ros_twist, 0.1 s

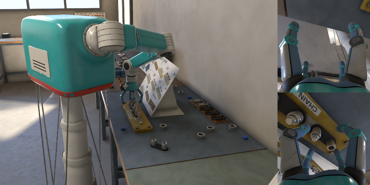R 367 -9 51, 0 -1 -100, 52 85 -1, 82, tips 0 -47 123, 45 0 123, 0 48 124, -46 0 123. L 324 228 142, -1 0 -100, 50 -87 -1, 126, tips 0 73 123, 73 0 123, 0 -73 123, -73 0 123. Base. Camera -523 -1038 597, 64 69 -34, 74 -68 -1

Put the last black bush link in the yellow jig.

right_twist: {linear: {x: -0.029, y: -0.095, z: 0.134}, angular: {x: 0.00, y: 0.01, z: 0.07}}
right_gripper: {position: 0.081}
right_thumb: {thumb_x: 0.000, thumb_y: 0.000, thumb_z: 0.000}
right_index: {index_x: 0.000, index_y: 0.000, index_z: 0.000}
right_middle: {middle_x: 0.000, middle_y: 0.000, middle_z: 0.000}
right_ring: {ring_x: 0.000, ring_y: 0.000, ring_z: 0.000}
left_twist: {linear: {x: 0.000, y: 0.000, z: 0.000}, angular: {x: 0.00, y: 0.00, z: 0.00}}
left_gripper: {position: 0.126}
left_thumb: {thumb_x: 0.000, thumb_y: 0.000, thumb_z: 0.000}
left_index: {index_x: 0.000, index_y: 0.000, index_z: 0.000}
left_middle: {middle_x: 0.000, middle_y: 0.000, middle_z: 0.000}
left_ring: {ring_x: 0.000, ring_y: 0.000, ring_z: 0.000}
cmd_vel: {linear: {x: 0.000, y: 0.000}, angular: {z: 0.00}}
